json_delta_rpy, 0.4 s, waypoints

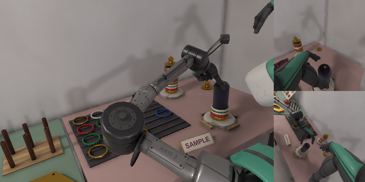R 420 -199 365, 0 -1 -100, 87 50 -1, 96, tips 15 -12 123, 21 106 124, 4 106 125, -13 107 122, -28 104 102. L 528 -64 183, -16 -56 -81, -93 36 -7, 84, tips 16 2 125, 24 -97 127, 6 -97 126, -10 -40 66, -21 -39 59. Base. Camera -43 504 507, 84 -35 -41, -41 -91 -9

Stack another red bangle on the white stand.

{"right": {"position": {"x": 0.4, "y": 0.8, "z": 0.3}}, "left": {"position": {"x": 90.3, "y": 129.2, "z": -25.3}, "rotation": {"roll": 0.4, "pitch": -0.1, "yaw": 17.1}, "grip": 0.88, "thumb": {"thumb_x": -1.1, "thumb_y": 1.7, "thumb_z": -0.7}, "index": {"index_x": 0.4, "index_y": -3.6, "index_z": -1.3}, "middle": {"middle_x": 0.7, "middle_y": -0.4, "middle_z": 0.0}, "ring": {"ring_x": -0.3, "ring_y": -0.7, "ring_z": 0.1}, "little": {"little_x": 0.3, "little_y": 0.0, "little_z": -0.1}}}
